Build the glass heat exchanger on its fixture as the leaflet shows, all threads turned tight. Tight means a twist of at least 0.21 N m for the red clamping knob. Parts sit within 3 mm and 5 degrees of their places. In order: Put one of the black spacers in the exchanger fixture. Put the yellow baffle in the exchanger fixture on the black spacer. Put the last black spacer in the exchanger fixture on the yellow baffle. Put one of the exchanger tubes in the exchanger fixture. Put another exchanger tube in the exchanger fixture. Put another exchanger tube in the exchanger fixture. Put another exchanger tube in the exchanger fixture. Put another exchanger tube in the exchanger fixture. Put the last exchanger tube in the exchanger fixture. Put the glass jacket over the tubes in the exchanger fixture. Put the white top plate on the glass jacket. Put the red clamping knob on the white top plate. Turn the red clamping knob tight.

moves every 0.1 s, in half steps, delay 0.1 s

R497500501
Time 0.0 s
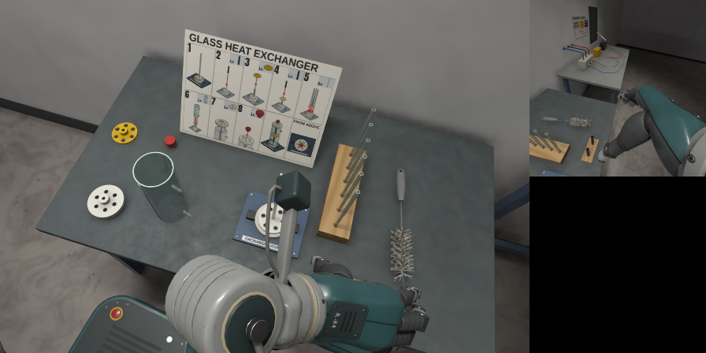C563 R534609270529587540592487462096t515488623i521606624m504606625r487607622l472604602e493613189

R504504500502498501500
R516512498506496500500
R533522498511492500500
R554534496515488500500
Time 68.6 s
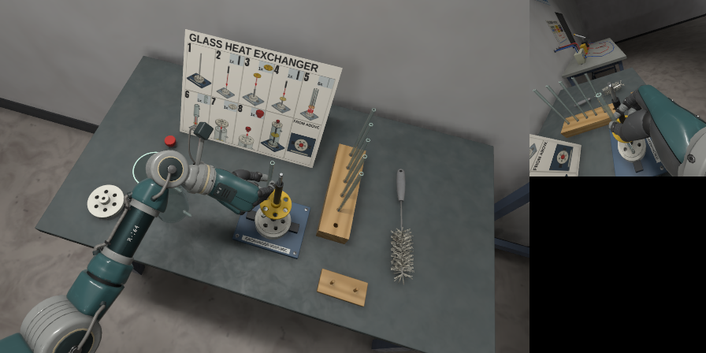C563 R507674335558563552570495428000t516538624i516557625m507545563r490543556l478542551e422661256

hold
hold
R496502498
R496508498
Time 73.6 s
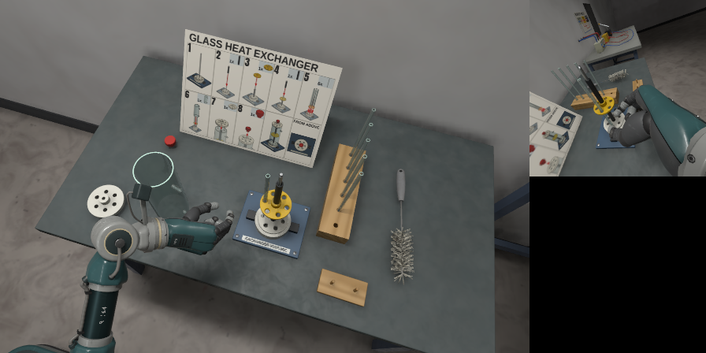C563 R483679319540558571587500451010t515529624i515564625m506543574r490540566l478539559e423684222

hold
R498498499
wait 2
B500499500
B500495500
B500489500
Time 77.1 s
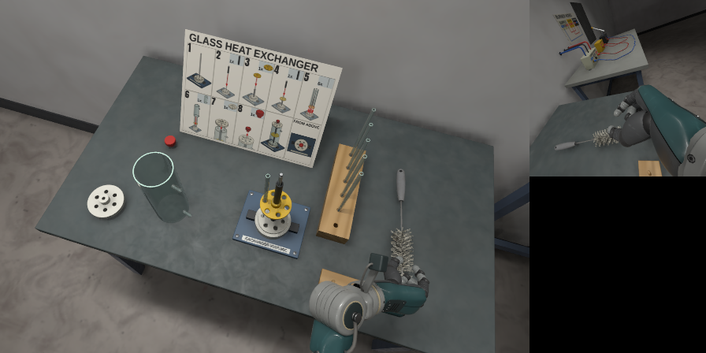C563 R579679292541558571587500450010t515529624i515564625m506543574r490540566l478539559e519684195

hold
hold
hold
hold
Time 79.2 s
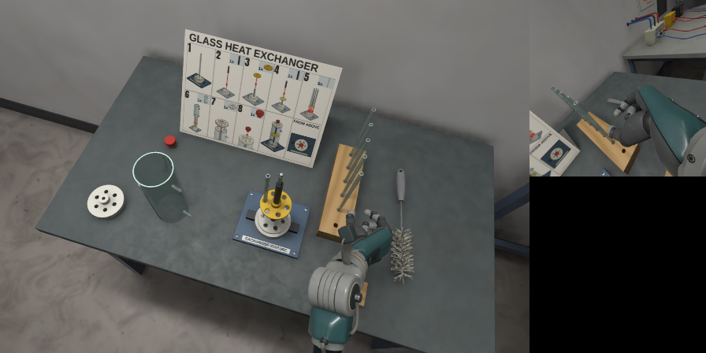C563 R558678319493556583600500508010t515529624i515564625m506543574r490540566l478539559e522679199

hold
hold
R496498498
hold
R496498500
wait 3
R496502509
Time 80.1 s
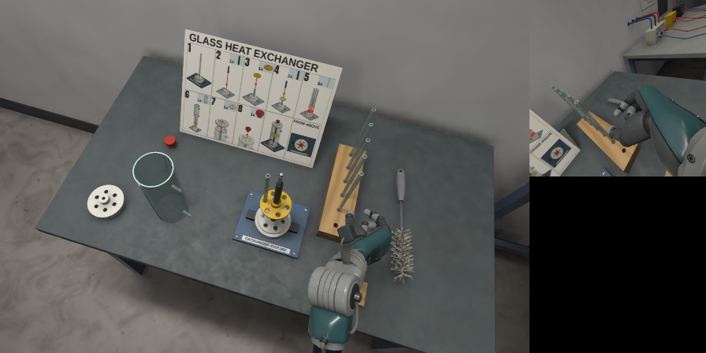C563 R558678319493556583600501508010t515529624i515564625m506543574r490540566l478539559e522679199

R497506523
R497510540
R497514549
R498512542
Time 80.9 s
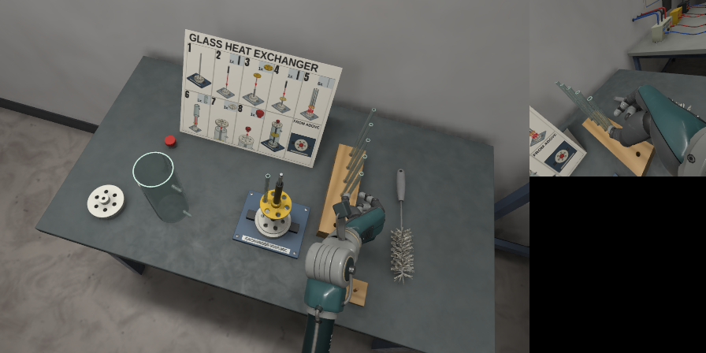C563 R558682331493556583600500508010t515529624i515564625m506543574r490540566l478539559e517679210

hold
R498500510
R497502518
R495502522e498490521
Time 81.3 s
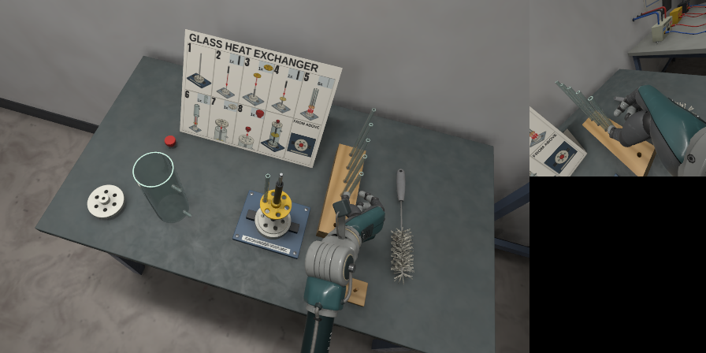C563 R558683333493556583600501508010t515529624i515564625m506543574r490540566l478539559e517678213

R496504520
R498502510
R497498503
hold
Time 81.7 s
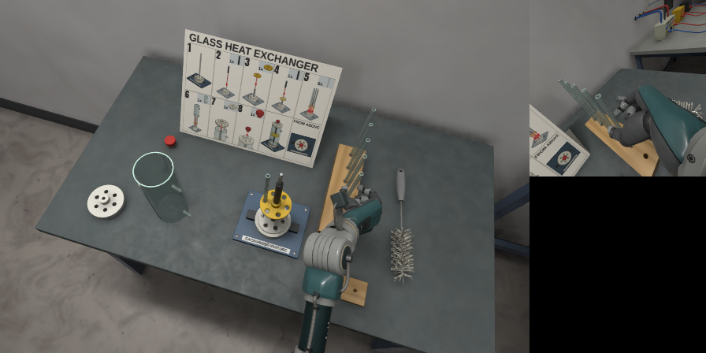C563 R557683336493556583600500508010t515529624i515564625m506543574r490540566l478539559e516677215

Rt500502500i500498500
Rt500505500i500496500
Ri500496500
Rt500504500i500495500
Rt500504500i500495500
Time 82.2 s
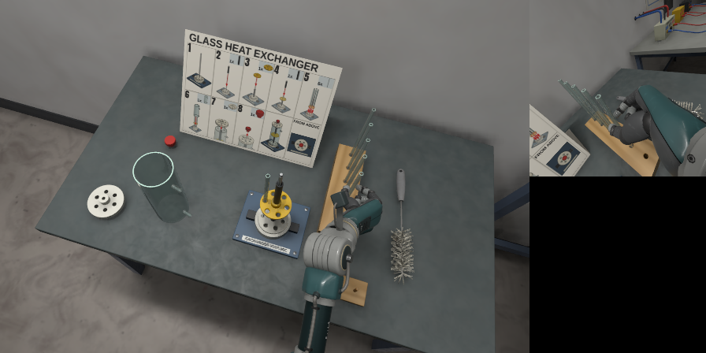C563 R557683336493556583600500508003t515534624i516560625m506543574r490540566l478539559e516677215

Ri501495500
Rt500504500i501495500
Rt500502499i500496499
Rt501507497i501493497m500500498r500500498l501500498
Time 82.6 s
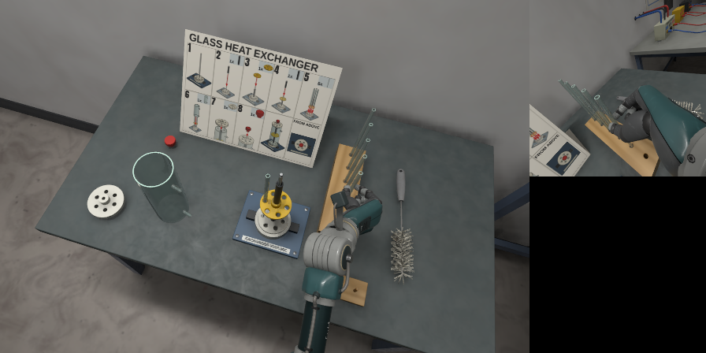C563 R557683336493556583600500508000t515535625i516557626m506543574r490540566l478539559e516677215

Rt501511496i502489495m501500497r500500497
Ri502490496l501501497
Rt501511497m500500497r500500497
Rm500500497r500500497l501500498
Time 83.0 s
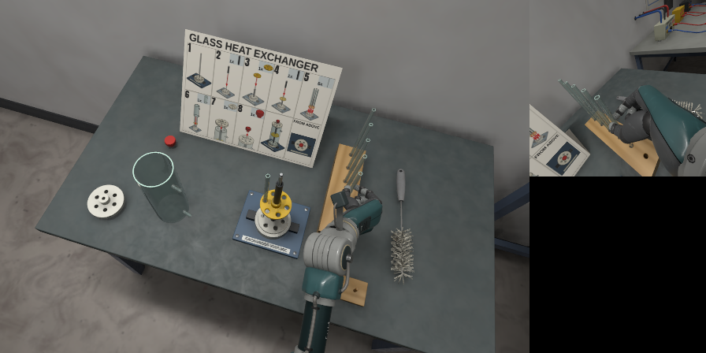C563 R557683336493556583600500508000t515536624i516556625m506544570r490540562l479540556e516677215

Rm500500497l500500498
Rm500500497r500500497l500500498
R496496498
R498484499m500500497r500501497l500501498
R498468499
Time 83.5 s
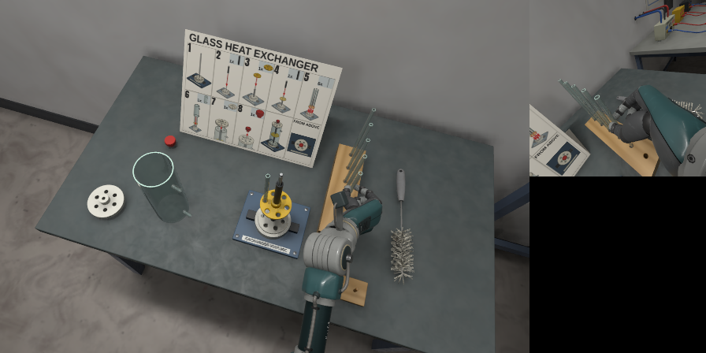C563 R557683336493556583600501508000t515536624i516556625m506544567r490540559l479540554e516677215

R499446497m500500497r500501498l500501498
R499430497
R496422498
R494426498m500501499r500501499l500501499e514470514
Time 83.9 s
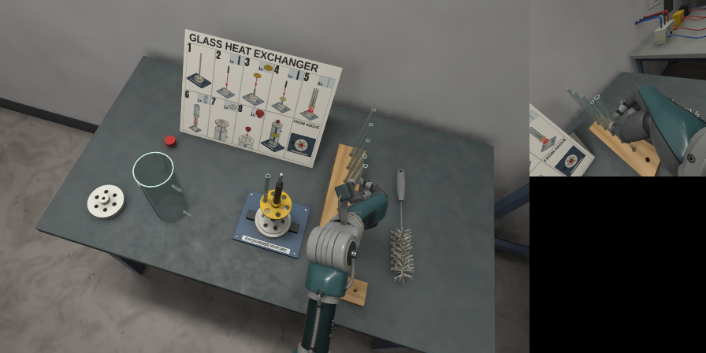C563 R558671336493556583600501508000t515536624i517556625m507544564r490541557l478541552e518673218

R486438492e512478507
R472450484e506492500
R452458474e503504493
R436458465e500508489
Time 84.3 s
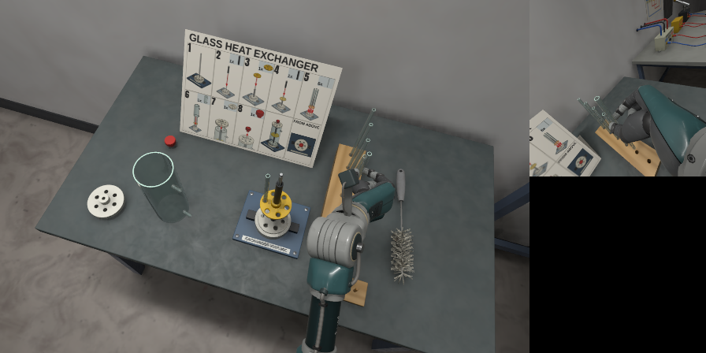C563 R553659334493556583600500508000t515536624i517556625m507545563r490542556l478542551e520671218

R423456460e497510490
R418452458e496508494
R414452456500500500500e496506500
R413454458e493504508
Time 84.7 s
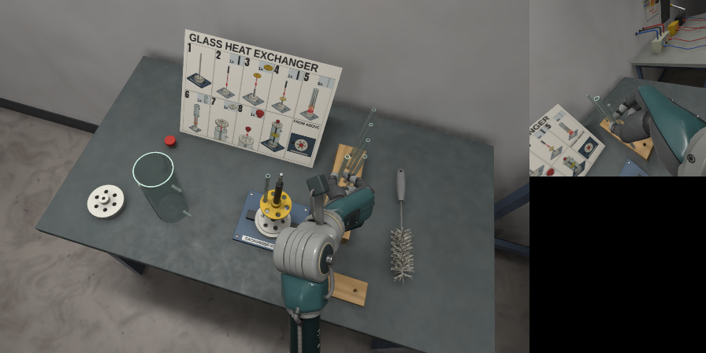C563 R538649325494556583600500508000t515536624i517556625m507545563r490542556l478542551e519673216

R412462466e487504516
R411472475500500500500e480504522
R411486490t502511497r499501500e473506528
R414498504e469506533
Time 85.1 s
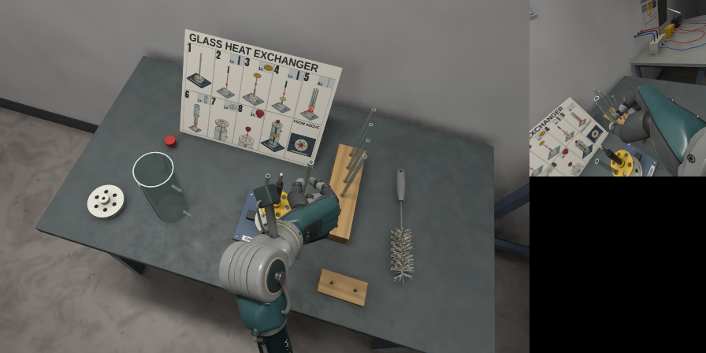C563 R519641318494556583600500507000t515536624i517556625m507545563r490542556l478542551e515674221

R429504510e471506529
R448506511e476504521
R474512515e485504511
R498516521e495504502
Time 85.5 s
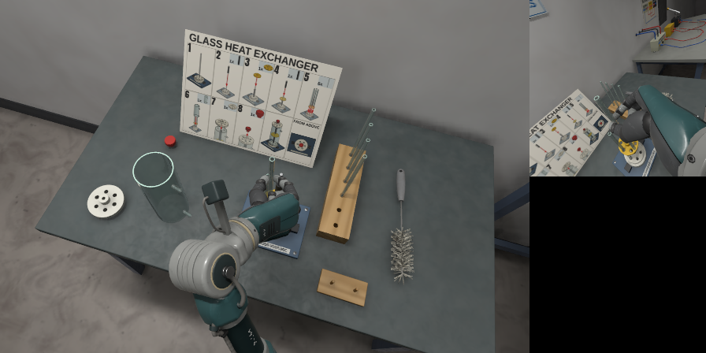C563 R506643320494556583600500507000t516536624i517556625m507545563r490543556l478542551e510675226

R511518520
R513512516
R508506507
hold
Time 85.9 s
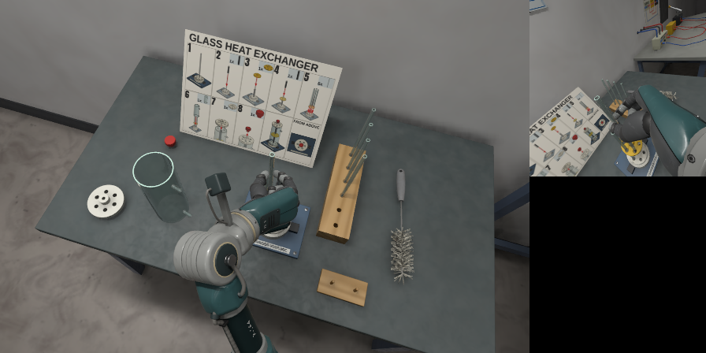C563 R509646325494556583600500507000t516536624i517556625m507545563r490543556l478542551e510675225

hold
hold
R496508498498500504500
R497516497497500507500
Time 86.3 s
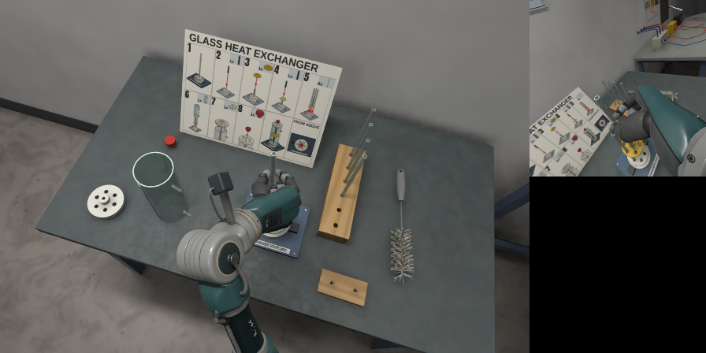C563 R509647325493556582600501507000t516536624i517556625m507545563r490543556l478542551e510675225

R497520497
R497518497
R496510498
hold
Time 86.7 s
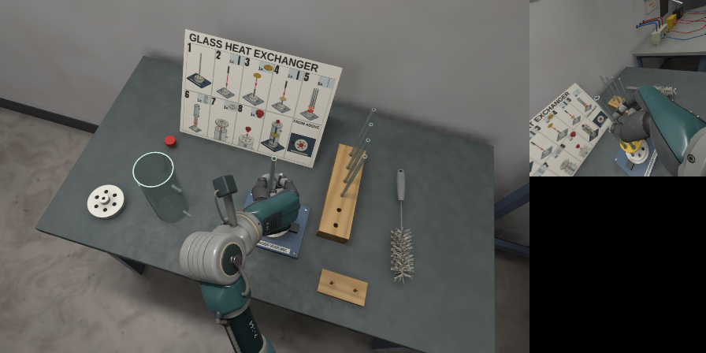C563 R508651324492557582600504507000t516536624i517556625m507545563r490543556l478542551e509677224

R498498499
hold
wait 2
R496512498
R496528498
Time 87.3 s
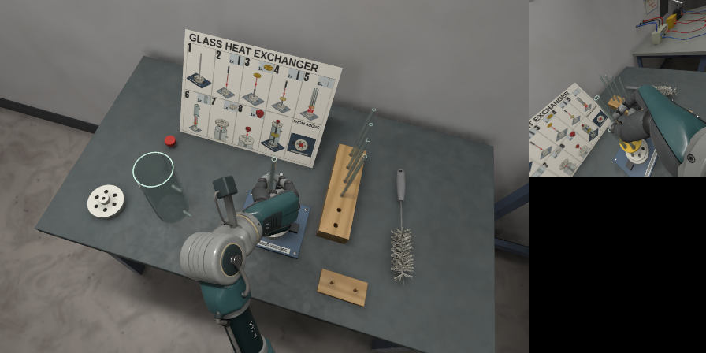C563 R509651324492557582600503507000t516536624i517556625m507545563r490543556l478542551e509678223

R496548498e500520474
R497560497e501524466
R497566497t502511496i501491497e497526464
R496566498501500498500e494526467
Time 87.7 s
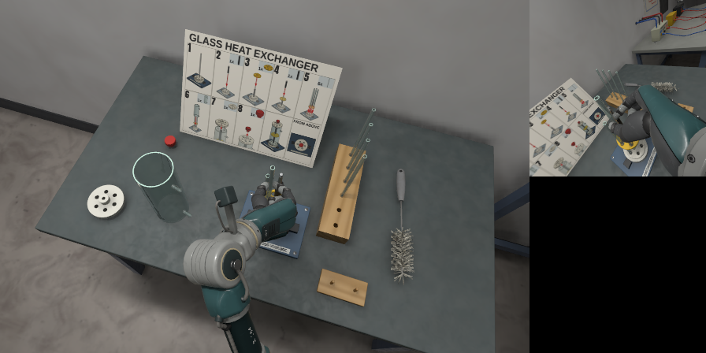C563 R508662324492557582600503507000t516536624i516556625m507545563r490543556l478542551e508683217

R496554498e495520474
R497536497
R497516497
R498504499
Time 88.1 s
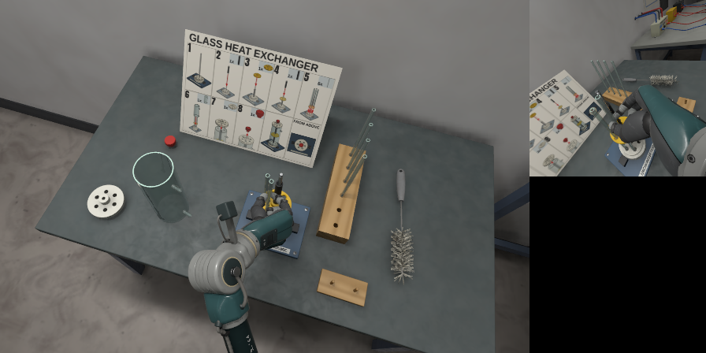C563 R508673324492557582600503507000t516537624i516557625m507545563r490543556l478542551e508686213

hold
hold
R496500500499500497500
R494504500498500495500
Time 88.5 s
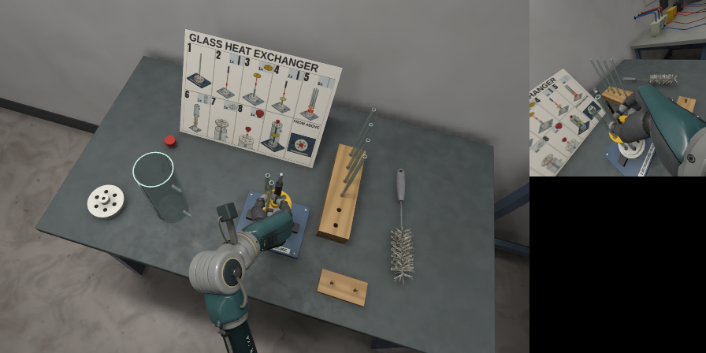C563 R508673324493557582600503507000t516537624i516557625m507545563r490543556l478542551e507686213

R494512500
R496516498
hold
R498502499
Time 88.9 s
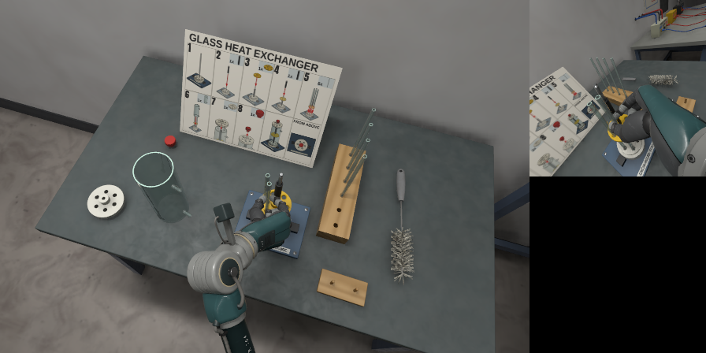C563 R508676324494558581600501507000t516537624i516557625m507545563r490543556l478542551e507687212

hold
hold
R499504497
R499510497499500502500
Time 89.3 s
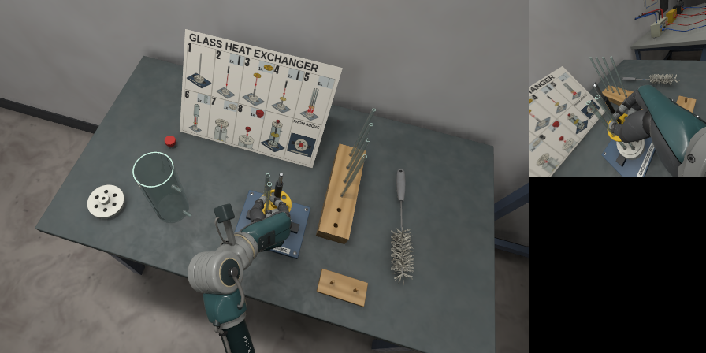C563 R508677324494558582600501507000t516537624i516557625m507545563r490543556l478542551e507687212

R501514498
R501512498501500503500t501508497i501492497
R499508497t500503499i500497499
R498502499t500499500i500501500
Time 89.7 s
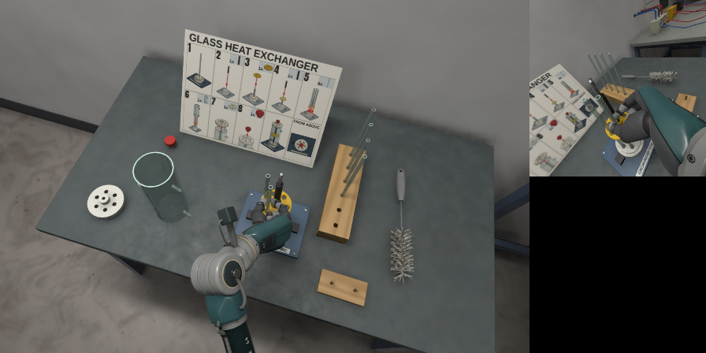C563 R509679324493557582600503507000t515536624i516557625m507545563r490543556l478542551e507688211

Rt500499500i500502500
Rt501498500i500502500
Ri500502500
Rt500496500i499505500m500500502r500499501l500499501
Rm500499505r500498504l500500503
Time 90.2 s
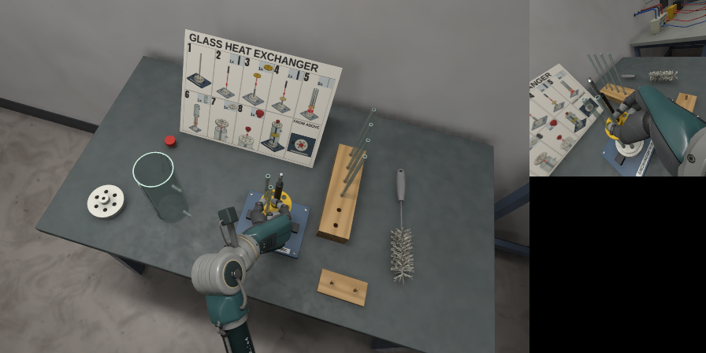C563 R509679324493557582600502507004t516533624i516560625m507545563r490543556l478542551e506688211

Rt499497500m500499504r500499503l500499504
Rm500499507r500499507l501497504
Rl501498505
Rm500500505
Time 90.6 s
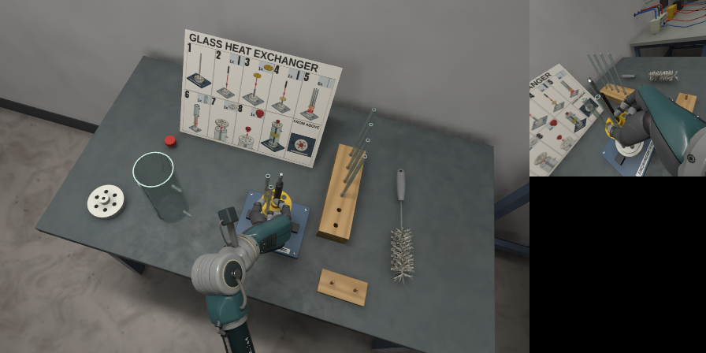C563 R509679324493557582600502507008t515530624i515564625m507543572r490541564l478539557e506688211

Rr500500502
Rm499500502r500500502l501500502
hold
R497498497
R498496484
R499494470
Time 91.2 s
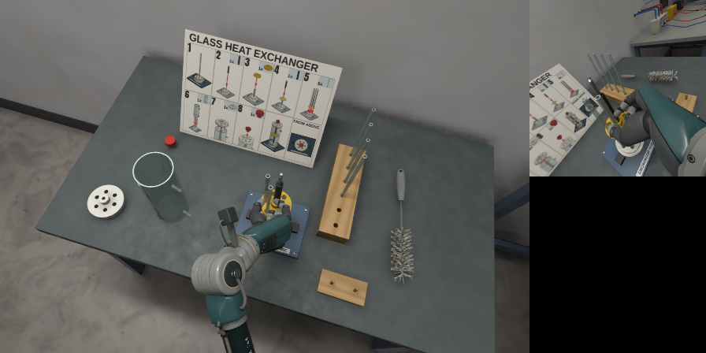C563 R508679323493557582600503507008t515530624i515564625m506543574r490541566l479539560e507688210

R503490456e520500467
R505488450t500498500i500501500e525498460
R515494463501498498500
R531500482501494498500
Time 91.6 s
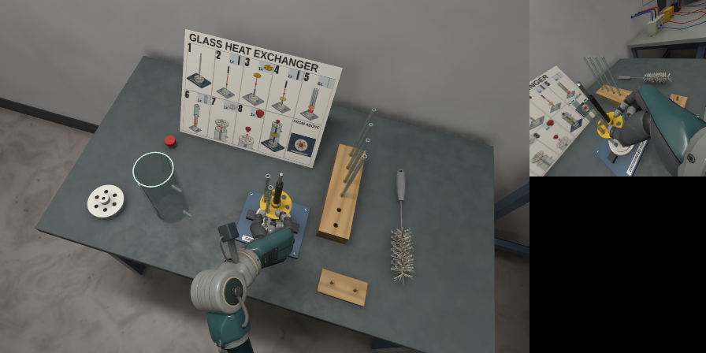C563 R510678315493557582600502507009t515529624i515564625m506543574r490541566l479539560e511688202

R551506501501490498500
R572508514503488499500
R587510525503486499500e541468478
R594512530503486499500e541464489
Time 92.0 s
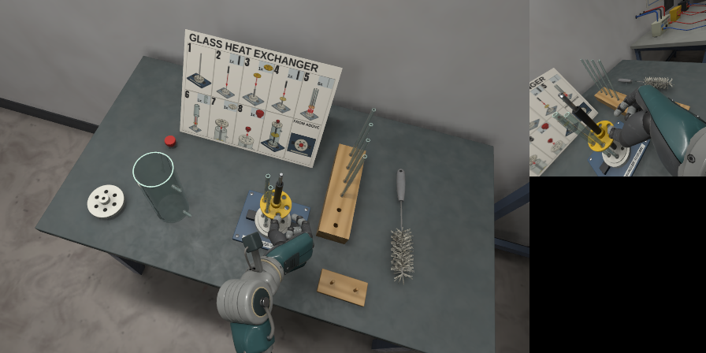C563 R523679316487556582599501515011t515528624i515565625m506543574r490541566l479539560e518684197

R597512537503490499500e532466507
R594510545503492499500e523468524
R591506552e516466539
R588500555502496501500
